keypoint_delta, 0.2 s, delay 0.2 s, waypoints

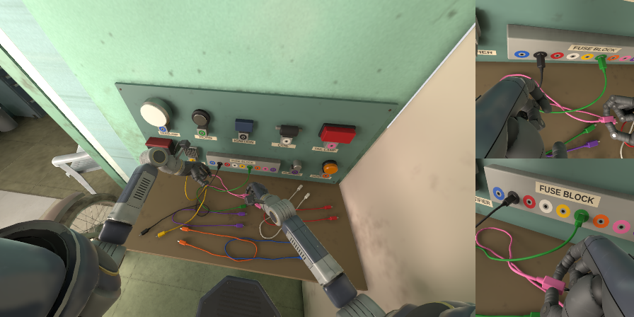R 35 692 368, -51 85 13, 9 -10 99, 2, tips 19 34 106, 18 57 108, 7 45 61, -10 43 55, -22 42 50. L -111 595 385, 69 61 -39, -7 -48 -87, 25, tips 16 -19 106, 17 -75 107, 7 -43 74, -10 -40 66, -21 -39 60. Base. Camera 758, 0 76 65, 100 0 0

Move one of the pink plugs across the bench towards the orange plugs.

R431495409517502441499505430t502527480i507473476m500500500r500500500l500500500 L500501500500497495500502503t500501500i500500500m500500500r500500500l500500500 B500501500
